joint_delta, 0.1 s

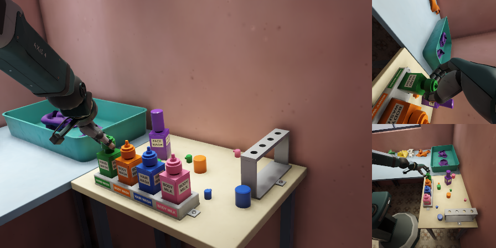R joints -36 7 119 5 -48, 505 306 921, 53 -17 -83, 31 95 0, 39, tips 15 20 124, 24 74 125, 7 73 125. Torso joints 469. Base. Camera 7 -395 1269, 71 61 -35, 63 -78 -7

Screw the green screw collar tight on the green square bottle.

R500500501500501498t500503500i500498500m499498501 B500500500
